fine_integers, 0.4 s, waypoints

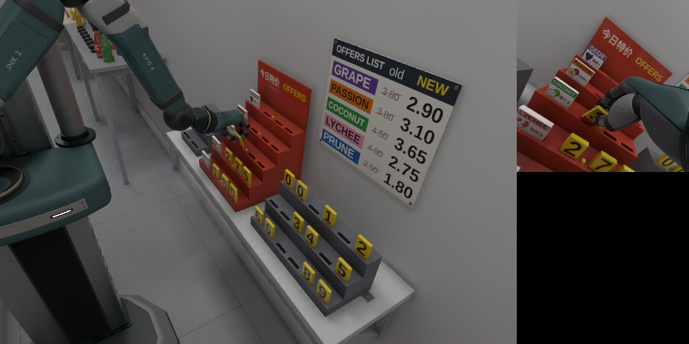R -22 597 162, -13 42 -90, 2 91 42, 4, tips 15 36 124, 24 55 125, 7 55 125. Base. Camera 761 173 688, -68 43 -60, 52 85 2
-2186,59690,16224,112,-29383,-6491,378,1479,3603,12435,2354,5451,12521,655,5512,12529,0,0,0

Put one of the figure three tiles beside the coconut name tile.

-2449,60790,15624,529,-30065,-5085,0,1625,4560,12051,2270,5000,12319,622,5136,12376,7,0,-2
